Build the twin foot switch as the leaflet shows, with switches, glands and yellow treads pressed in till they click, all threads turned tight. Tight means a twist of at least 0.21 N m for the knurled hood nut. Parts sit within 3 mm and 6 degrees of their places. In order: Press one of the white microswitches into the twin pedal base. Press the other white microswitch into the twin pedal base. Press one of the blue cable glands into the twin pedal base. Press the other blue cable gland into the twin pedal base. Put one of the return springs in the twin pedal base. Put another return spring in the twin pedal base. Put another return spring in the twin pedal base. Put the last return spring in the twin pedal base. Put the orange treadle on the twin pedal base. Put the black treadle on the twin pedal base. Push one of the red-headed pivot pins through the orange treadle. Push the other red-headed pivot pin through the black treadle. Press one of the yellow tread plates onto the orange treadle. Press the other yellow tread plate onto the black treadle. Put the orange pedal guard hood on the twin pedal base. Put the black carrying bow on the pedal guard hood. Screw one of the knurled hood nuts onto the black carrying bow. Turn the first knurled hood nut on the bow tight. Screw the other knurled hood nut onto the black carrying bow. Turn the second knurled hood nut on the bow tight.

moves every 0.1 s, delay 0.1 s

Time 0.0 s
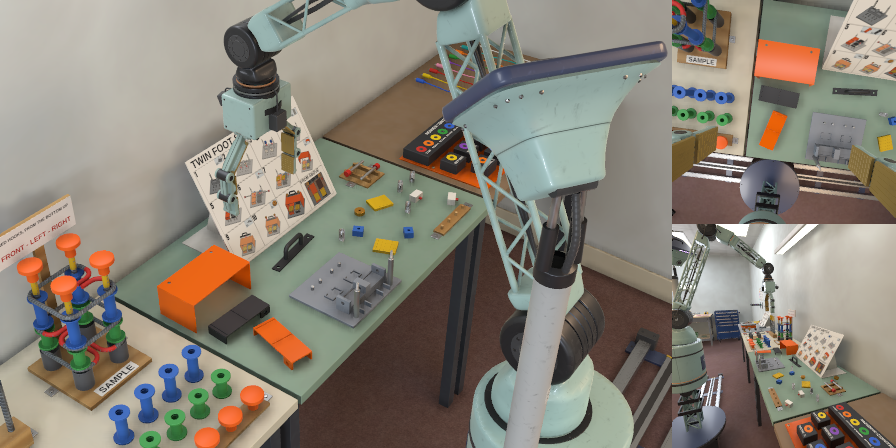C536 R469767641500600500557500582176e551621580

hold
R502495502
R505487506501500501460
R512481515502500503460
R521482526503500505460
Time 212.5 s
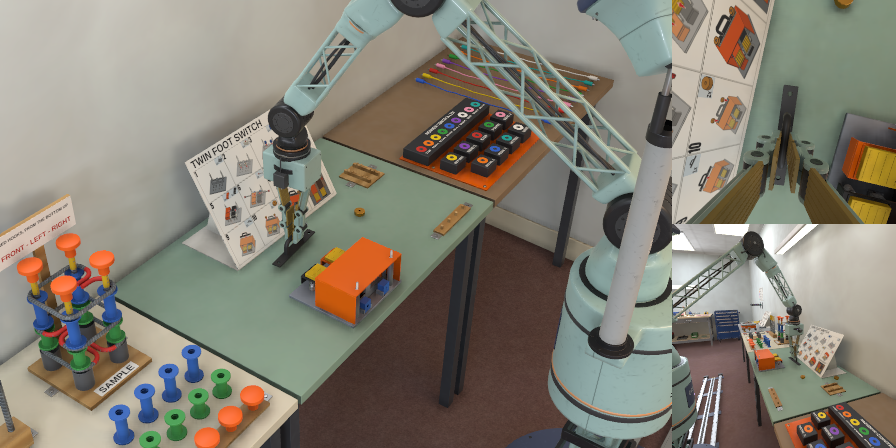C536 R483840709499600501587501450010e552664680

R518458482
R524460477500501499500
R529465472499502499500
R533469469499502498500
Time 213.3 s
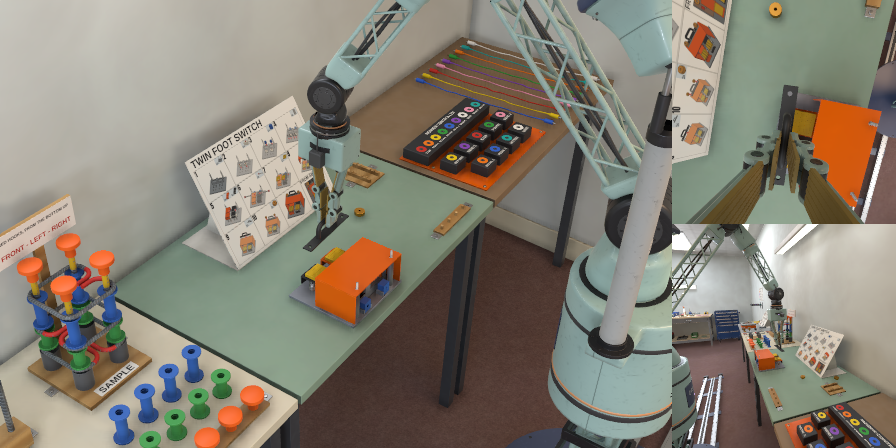C536 R505815688498600502585503447010e575639664

R538492463498502498500
R538496463498502498500
R535500466498502498500
R531504470498502498500
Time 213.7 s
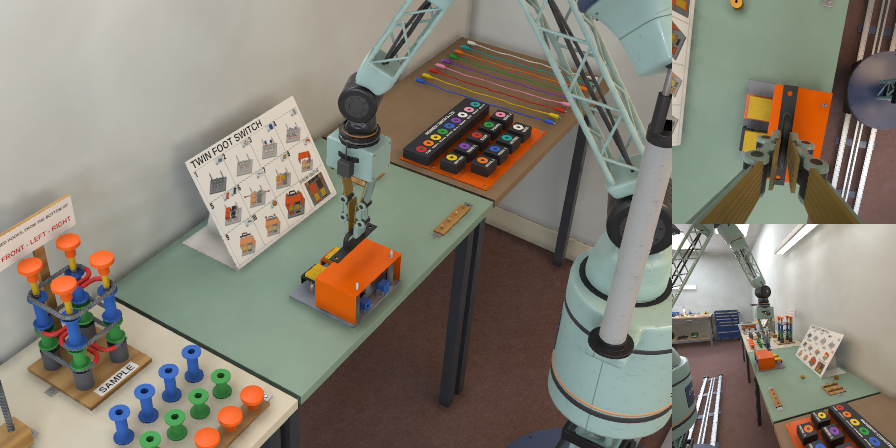C536 R523812670498600502583502444010e588629653

R524509477498502498500
R517512483
R510512490499501498500
R505509496
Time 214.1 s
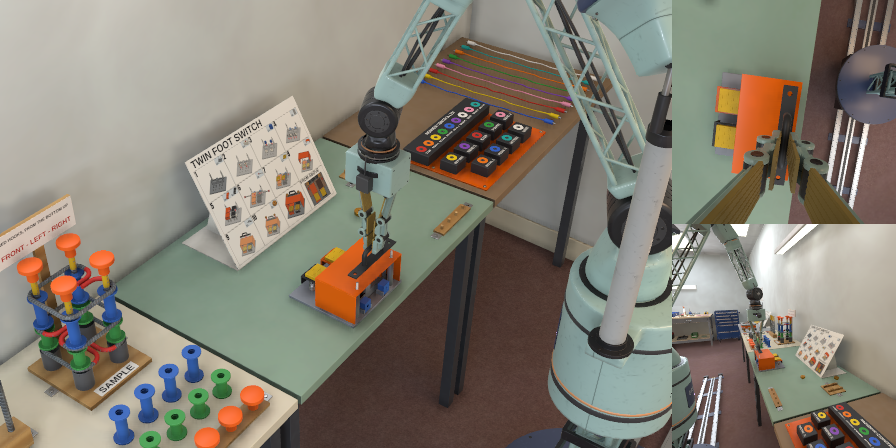C536 R531817663500600501582501442010e588629650

R502505499
hold
hold
hold
R499501500
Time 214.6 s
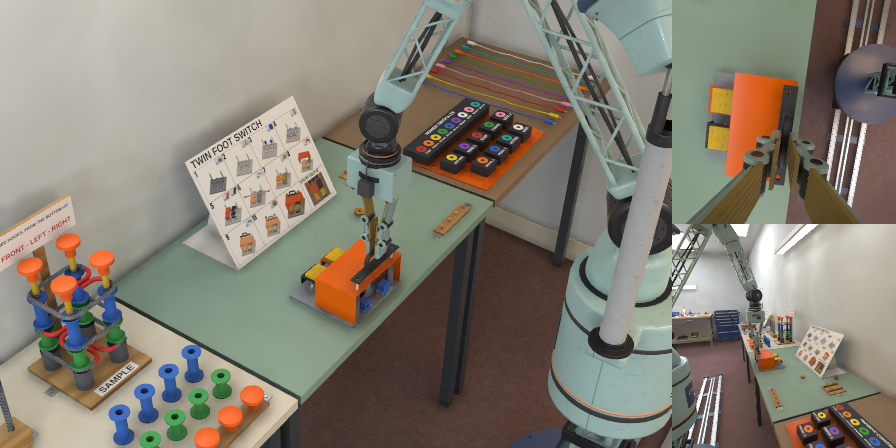C536 R531818662500600500581500442010e586630650

R499503500499500499500
R500506500
R500508500
R500508500
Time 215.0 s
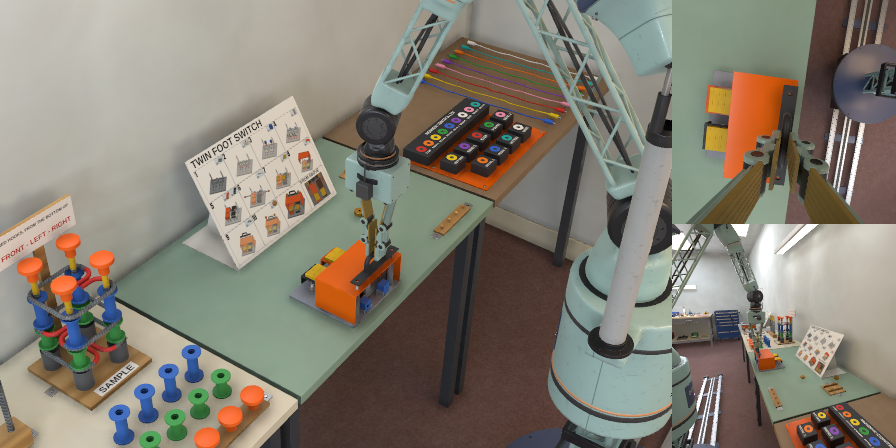C536 R531821662501600499581499442010e584632651

R500508500
R500507500
R500506500
R500504500
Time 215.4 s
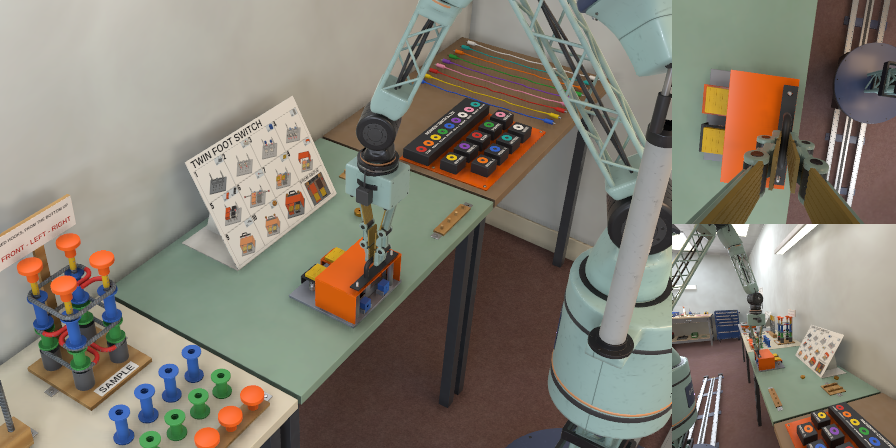C536 R531824662501600500581499442010e581633652

R500502500
hold
R500500500
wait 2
R500501500500500500512
hold
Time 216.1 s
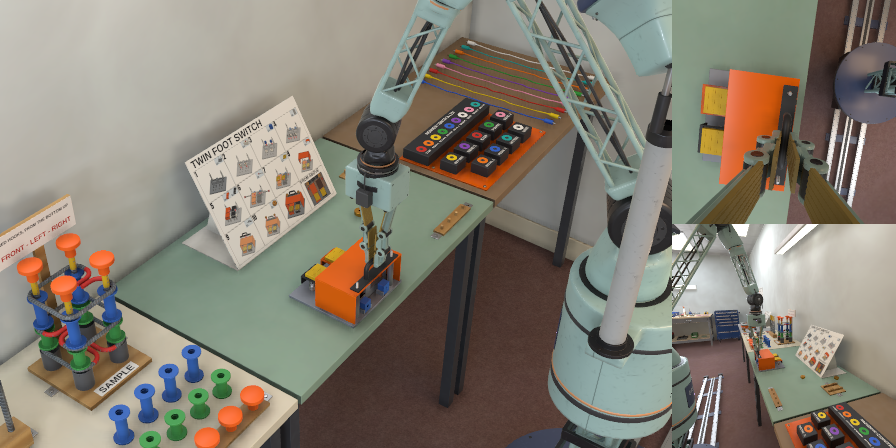C536 R531824662501600500581499442010e580634652

hold
hold
hold
hold
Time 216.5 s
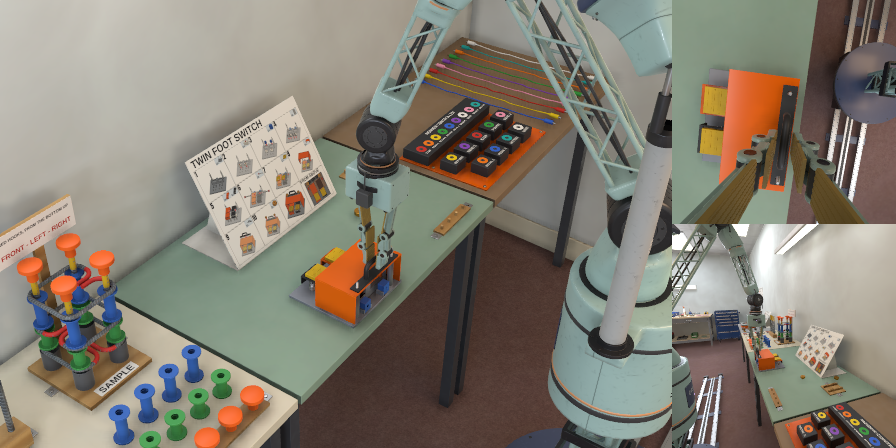C536 R531825662501600500581499442022e580634652

R500491500
R500483502500499500521
R500479510500497500500
R498483521500495500500
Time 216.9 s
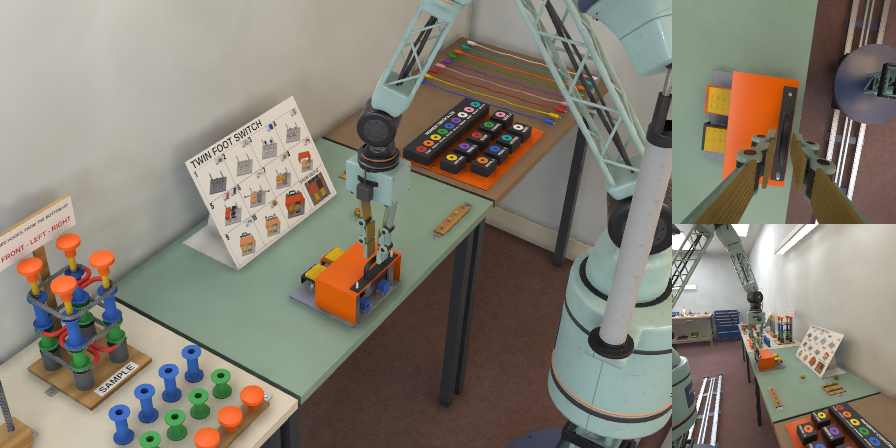C536 R531820663501600500582499443022e583632651

R497488535500492500500
R497492546500489500500
R496496553500487500500
R497499555501486500500
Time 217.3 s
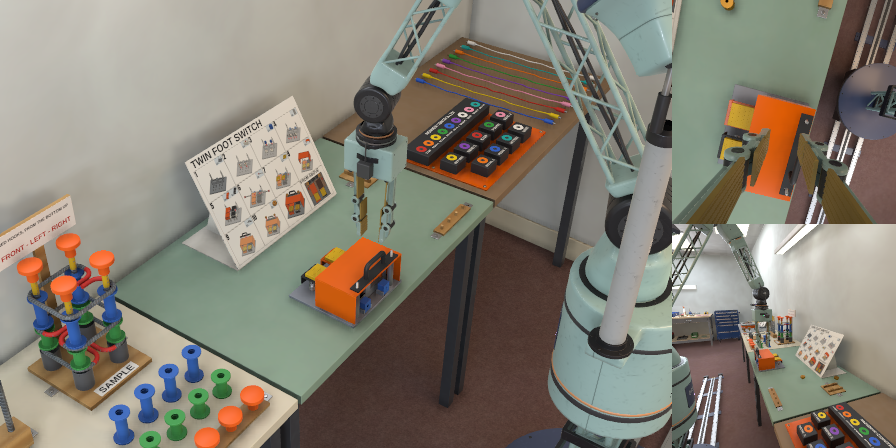C536 R530815682501600498590499457043e589631661

R496503556502486500500
R496506555502486500500
R497508554502487500500
R496510554502487501500
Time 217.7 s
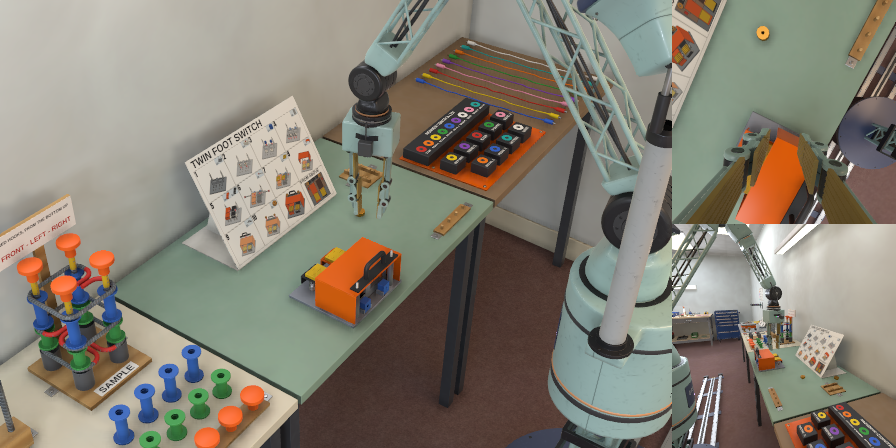C536 R528817705501600498597499476043e587635675

R496513555502486501500
R496516554503486500500
R496519552503487500500
R496522550502488501500
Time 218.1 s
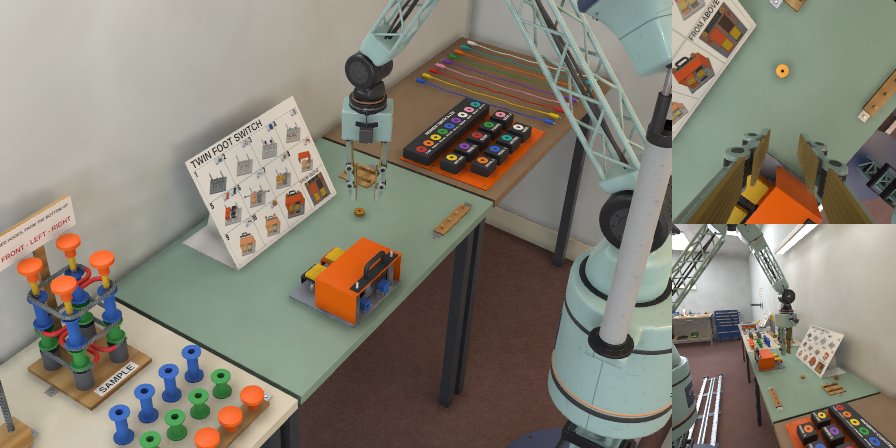C536 R527822726501600498600499494043e584641687

R497526549502488501500
R497531545503489501500
R497534536503491501500
R498534528503493501500
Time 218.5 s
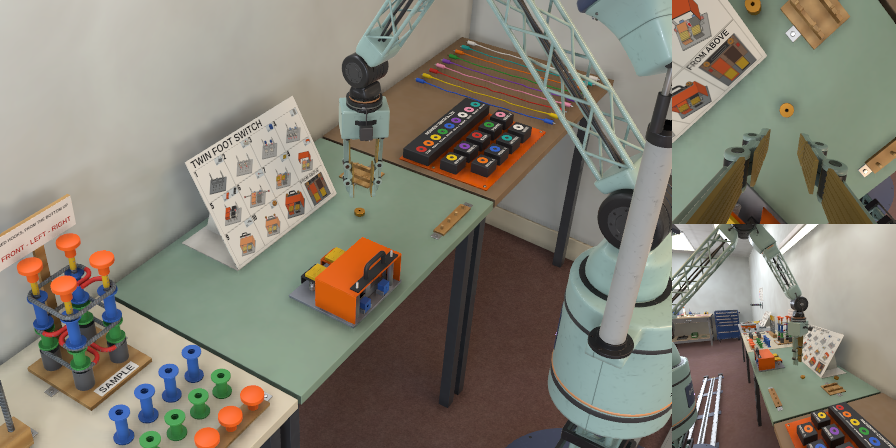C536 R525833745500600498599500511043e580651702

R498532519503495501500
R499528510
R500521503502499500500
R500514501
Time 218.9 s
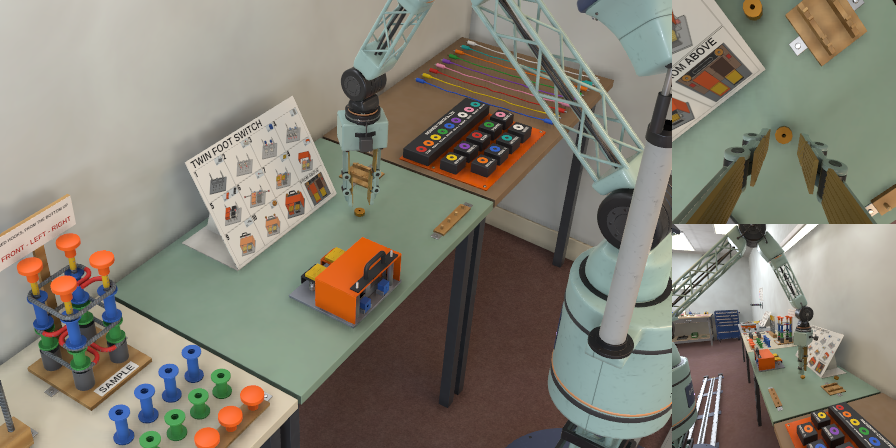C536 R525847753500600499599500517043e573663712

R499507500
hold
hold
hold
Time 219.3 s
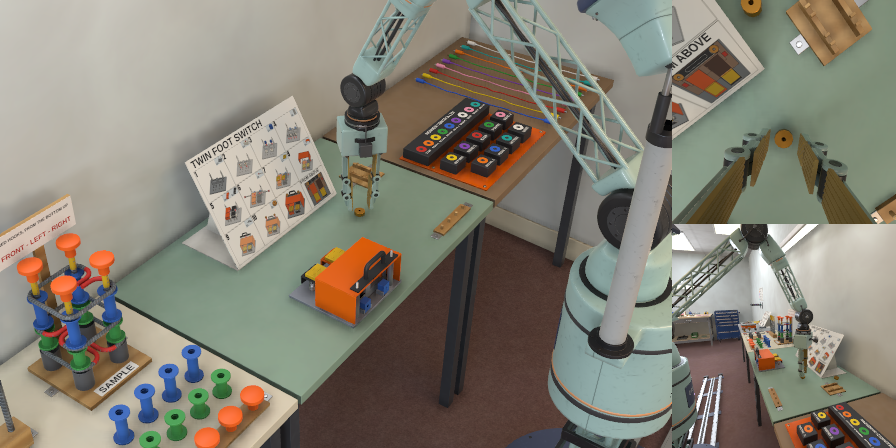C536 R525848753500600500598500517043e572664712

R500504499500502500500
R500509499500504500500
R499512500500504500500
R499511500
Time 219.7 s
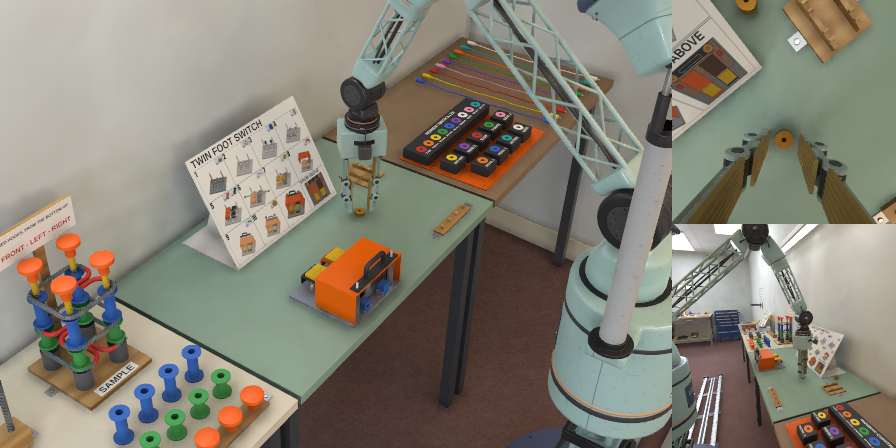C536 R525851752500600500599500514043e572665713

R500508500500501501500
R500506500
R501503500
R500501500
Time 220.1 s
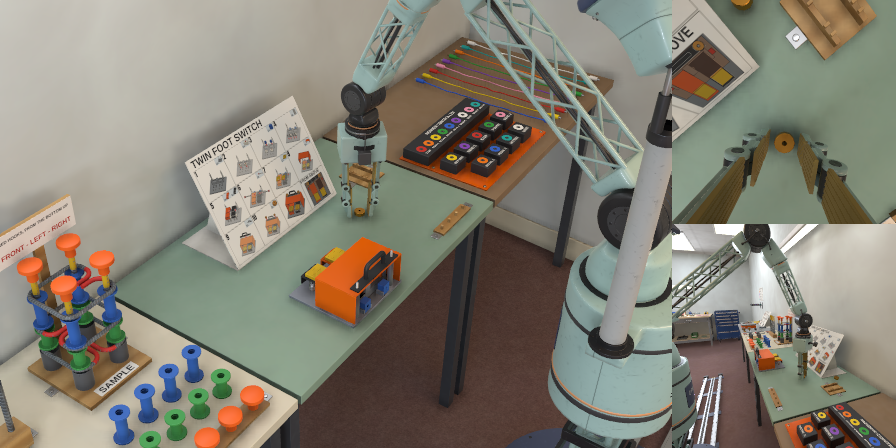C536 R525854752500600500599500512043e570667714

hold
R500499500501500500460
R500500500500500500460
R499500500500500500460
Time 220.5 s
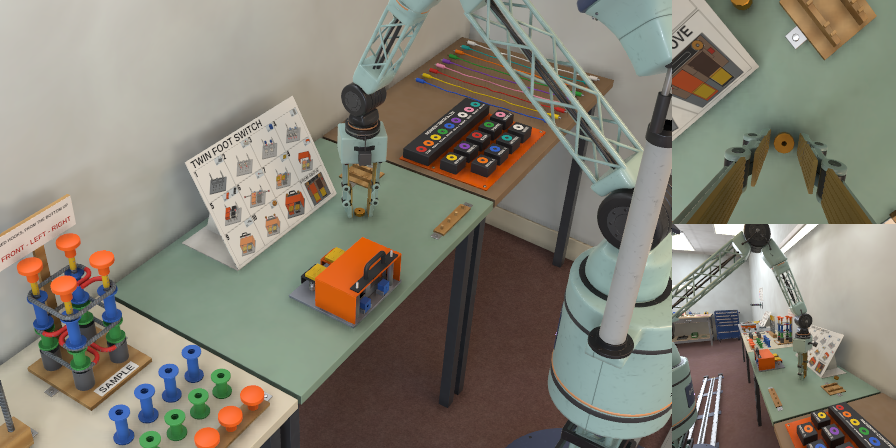C536 R525854752500600500599500512037e570667714

R499500501500500500469
R500500500
hold
hold
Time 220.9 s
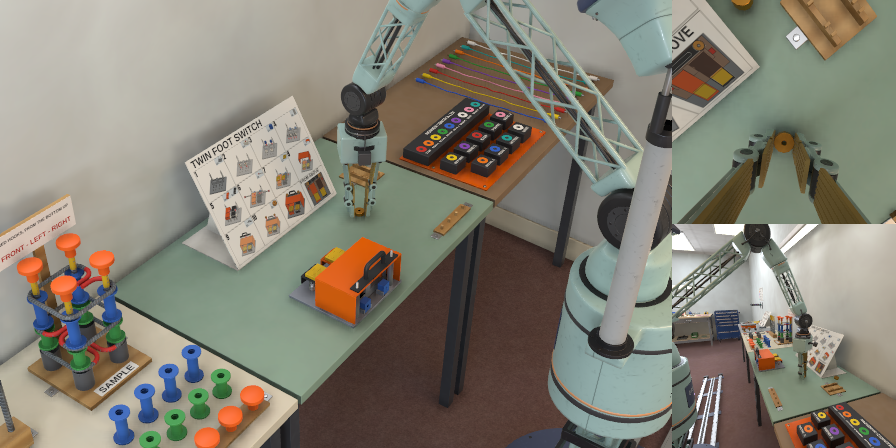C536 R525854752499600500599500512028e570667714

hold
R500491499
R500481497
R502469492
R503463486
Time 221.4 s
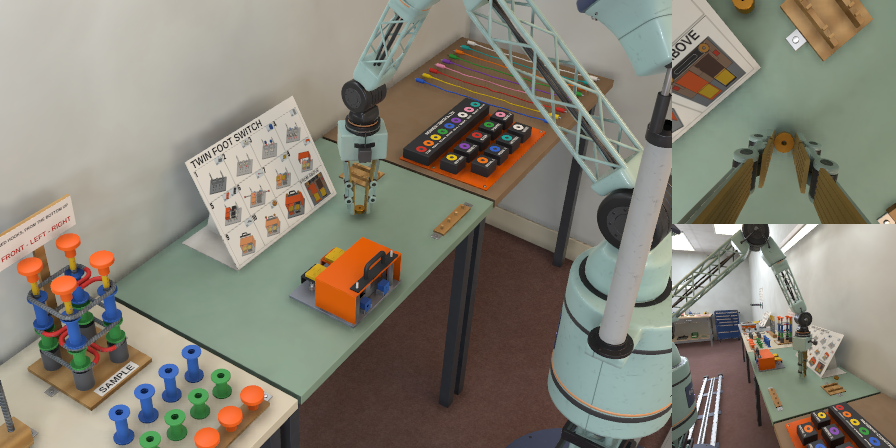C536 R525849751499600501599501512028e573662710

R506460476499499499500
R507462468
R508467462499498499500
R509471458499498499500
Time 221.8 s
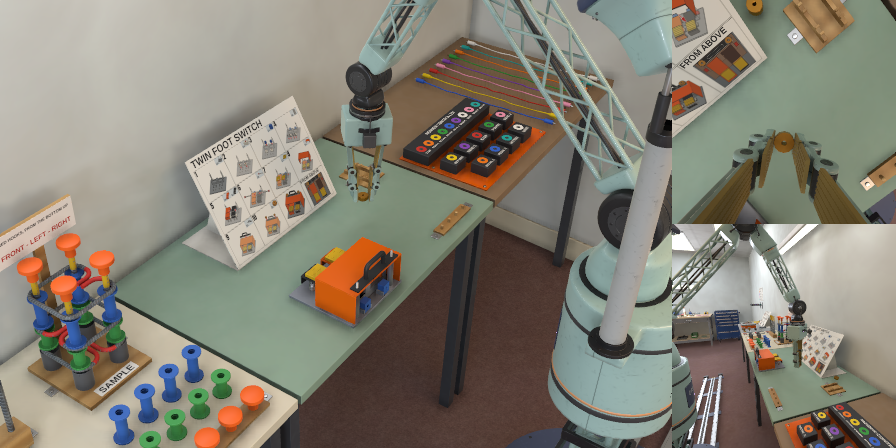C536 R527832741499600501599501513028e581648697

R510476455499498499500
R511480453
R511484451498498499500
R511487450498498499500
